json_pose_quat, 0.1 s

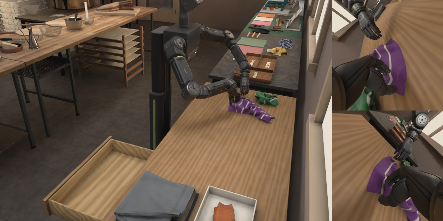R 446 -31 893, 8 -1 -100, 16 99 0, 36, tips 12 15 104, 18 63 105, 3 64 105, -10 64 102, -23 65 92. L 470 206 871, 11 2 -99, -16 99 0, 36, tips 13 -15 105, 18 -63 106, 4 -64 105, -11 -64 102, -23 -65 92. Base. Camera 747 -1844 1836, -35 80 -49, 91 41 1
{"right": {"position": [0.446, -0.031, 0.893], "rotation": [0.041, 0.080, 0.996, -0.003], "gripper": 0.036, "thumb": [0.012, 0.015, 0.104], "index": [0.018, 0.063, 0.105], "middle": [0.003, 0.064, 0.105], "ring": [-0.010, 0.064, 0.102], "little": [-0.023, 0.065, 0.092]}, "left": {"position": [0.470, 0.206, 0.871], "rotation": [0.056, -0.081, 0.995, 0.004], "gripper": 0.036, "thumb": [0.013, -0.015, 0.105], "index": [0.018, -0.063, 0.106], "middle": [0.004, -0.064, 0.105], "ring": [-0.011, -0.064, 0.102], "little": [-0.023, -0.065, 0.092]}, "base": [0.000, 0.000, 0.000]}

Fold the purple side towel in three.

{"right": {"position": [0.445, -0.021, 0.887], "rotation": [0.054, 0.019, 0.998, -0.002], "gripper": 0.035, "thumb": [0.013, 0.015, 0.104]}, "left": {"position": [0.458, 0.210, 0.886], "rotation": [0.051, -0.051, 0.997, 0.003], "thumb": [0.013, -0.015, 0.104], "index": [0.018, -0.064, 0.105], "middle": [0.003, -0.064, 0.106]}}
